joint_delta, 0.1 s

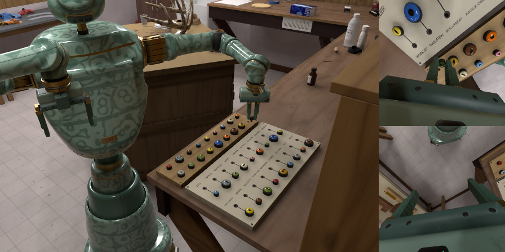R joints 116 38 -85 127 -105 116 -129, 324 -126 236, 0 0 -100, 0 100 0, 110. L joints 113 103 -113 109 -128 104 -55, 303 544 62, 0 -1 -100, -49 -87 1, 15. Torso joints 376. Base. Camera 1139 -138 699, -76 36 -54, 45 89 -3

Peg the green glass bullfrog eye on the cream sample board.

L506468487487514487619485 B500500500
